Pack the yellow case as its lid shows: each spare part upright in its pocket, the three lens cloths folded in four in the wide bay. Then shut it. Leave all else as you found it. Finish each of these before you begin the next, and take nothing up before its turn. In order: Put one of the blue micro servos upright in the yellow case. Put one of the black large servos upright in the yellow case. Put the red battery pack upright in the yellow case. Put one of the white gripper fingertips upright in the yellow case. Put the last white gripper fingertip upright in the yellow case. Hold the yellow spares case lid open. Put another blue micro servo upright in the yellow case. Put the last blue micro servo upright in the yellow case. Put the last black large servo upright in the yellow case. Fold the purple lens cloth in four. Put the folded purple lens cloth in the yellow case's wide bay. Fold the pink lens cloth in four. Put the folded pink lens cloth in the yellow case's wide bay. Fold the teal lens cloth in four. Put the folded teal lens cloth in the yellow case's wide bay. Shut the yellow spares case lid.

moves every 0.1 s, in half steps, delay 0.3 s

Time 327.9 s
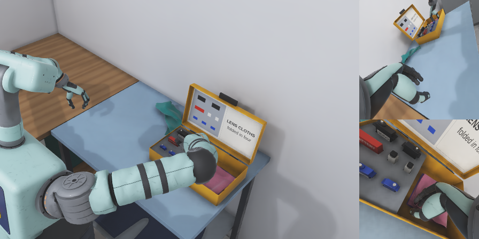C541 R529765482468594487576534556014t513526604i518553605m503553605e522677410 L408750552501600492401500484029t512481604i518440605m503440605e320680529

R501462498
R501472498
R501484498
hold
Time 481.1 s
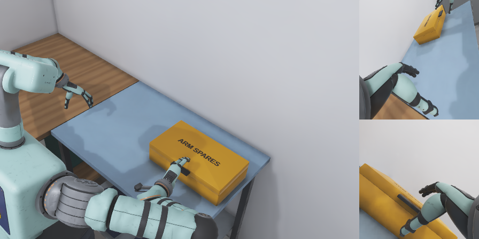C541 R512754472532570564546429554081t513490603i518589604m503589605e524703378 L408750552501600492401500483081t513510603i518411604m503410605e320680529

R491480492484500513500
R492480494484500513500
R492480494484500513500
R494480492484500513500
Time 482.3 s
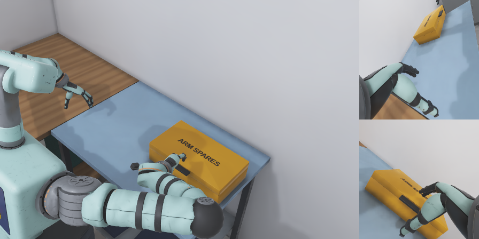C541 R506744467507593535562468572081t513490603i518589604m503590605e524682375 L408750552501600492401500483081t513510603i518411604m503410605e320680529

R494474495484500513500e493466505
R493472496485500511500e495466506
R494472498485500511500
R494474498486500514500
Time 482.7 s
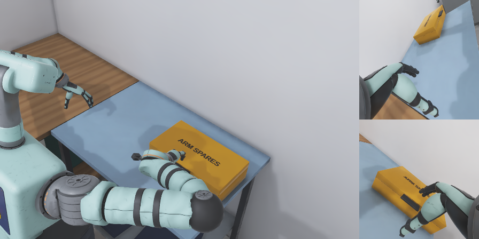C541 R505739466496597522564485575081t513490603i518589604m503590605e523675376 L408750552501600492401500483081t513510603i518411604m503410605e320680529

R493474496486500514500
R493474496484500513500
R494474498484500513500
R494476498485500511500
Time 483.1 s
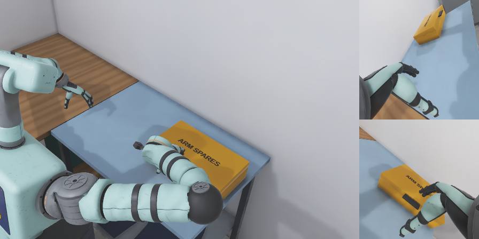C541 R503735466488598513565498576081t513490603i518589604m503590605e522670376 L408750552501600492401500483081t513510603i518411604m503410605e320680529

R494480498490500510500
R495484496491500508500
R495484496492500506500
R497488497496500505500
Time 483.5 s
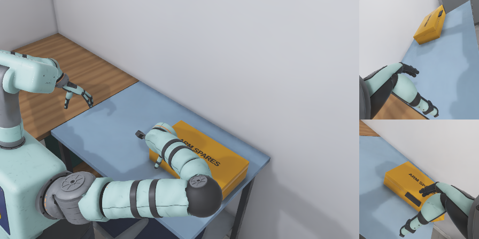C541 R502730465479598503565512575081t513490603i518589604m503590605e521666378 L408750552501600492401500483081t513510603i518411604m503410605e320680529

R498492499497500503500
R500494497
hold
hold
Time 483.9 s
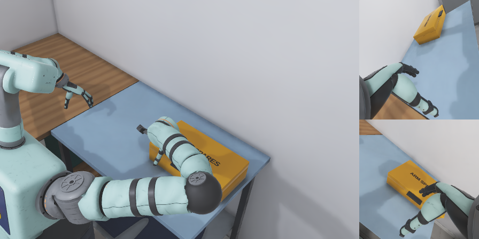C541 R501728465475597498564518575081t513490603i518589604m503590605e521665378 L408750552501600492401500483081t513510603i518411604m503410605e320680529

hold
hold
hold
hold
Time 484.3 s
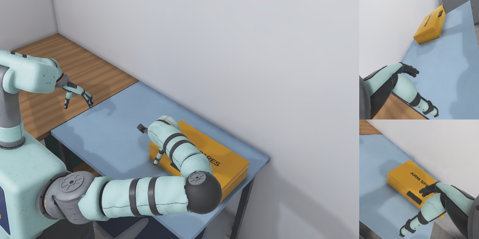C541 R501728465475597498564518575081t513490603i518589604m503590605e521665378 L408750552501600492401500483081t513510603i518411604m503410605e320680529

hold
hold
hold
hold
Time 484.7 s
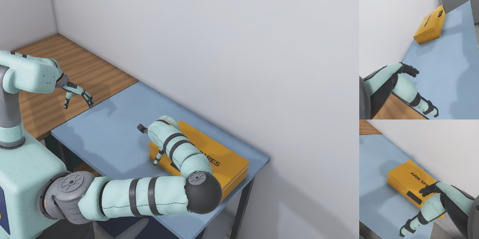C541 R501728465475597498564518575081t513490603i518589604m503590605e521665378 L408750552501600492401500483081t513510603i518411604m503410605e320680529

hold
hold
hold
hold
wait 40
done
